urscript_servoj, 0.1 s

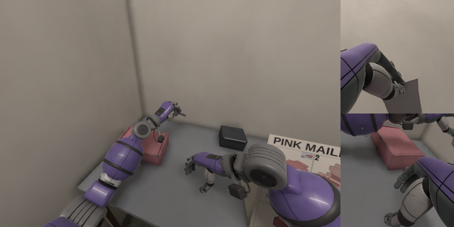R joints 61 40 -37 130 56 -76 24, 418 -39 97, -11 22 -97, 75 66 7, 52, tips 15 14 124, 21 80 125, 4 81 126, -13 81 122. L joints 61 13 -17 87 72 -21 -46, 700 50 195, 74 -49 -47, -39 26 -88, 0, tips 15 -42 124, 21 -53 125, 4 -53 125, -12 -50 121. Torso joints 372. Base. Head 9 31. Camera 193 13 494, 84 13 -52, 15 -99 0
servoj([1.0696, 0.6937, -0.6544, 2.2739, 0.9742, -1.3243, 0.4162]) # right
rq_move(118) # right
set_thumb([0.015, 0.014, 0.124]) # right
set_index([0.021, 0.080, 0.125]) # right
set_middle([0.004, 0.081, 0.126]) # right
set_ring([-0.013, 0.081, 0.122]) # right
servoj([1.0728, 0.2290, -0.2962, 1.5212, 1.2532, -0.3629, -0.7978]) # left
rq_move(255) # left
set_thumb([0.015, -0.042, 0.124]) # left
set_index([0.021, -0.053, 0.125]) # left
set_middle([0.004, -0.053, 0.125]) # left
set_ring([-0.012, -0.050, 0.121]) # left
set_torso([0.372])
set_base([0.000, 0.000, 0.0000])
set_head([0.1512, 0.5485])

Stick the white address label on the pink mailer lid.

servoj([1.0947, 0.6506, -0.6785, 2.2571, 0.9344, -1.3493, 0.4473]) # right
rq_move(117) # right
set_thumb([0.015, 0.013, 0.125]) # right
servoj([0.9618, 0.2776, -0.2277, 1.6411, 1.2389, -0.3626, -0.7454]) # left
set_thumb([0.017, -0.052, 0.120]) # left
set_index([0.020, -0.044, 0.122]) # left
set_middle([0.004, -0.049, 0.123]) # left
set_base([0.000, 0.000, 0.0003])
set_head([0.1536, 0.5486])
